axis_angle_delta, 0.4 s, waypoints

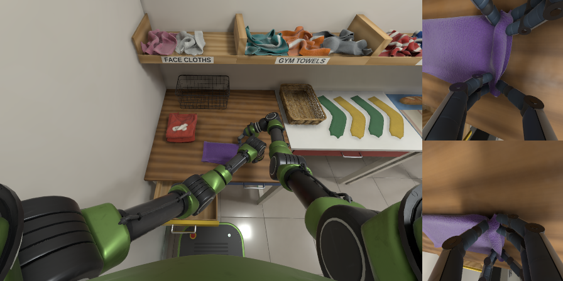R 614 -198 792, -18 29 -94, -15 -95 -27, 10, tips 0 -14 147, 12 14 146, -12 12 147. L 511 -187 792, 20 35 -92, -3 -93 -36, 6, tips 0 13 146, 12 -9 149, -12 -10 148. Base. Head 0 57. Camera 102 -2 1639, 54 0 -84, 0 -100 0

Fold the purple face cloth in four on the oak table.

right position: -0.1 0.2 0.4; rotation: -0.98 0.22 0.00 0.4; gripper: 0.0; thumb: 0.0 0.3 -0.1; index: 0.0 -0.5 0.1; middle: 0.0 -0.3 -0.1
left position: -0.1 0.2 0.3; rotation: -0.94 0.05 -0.35 1.4; gripper: 0.0; thumb: 0.0 -3.1 -1.9; index: 0.0 2.8 -1.7; middle: 0.0 2.9 -1.5
base: 0.0 0.0 0.0
head: 0.0 -0.1
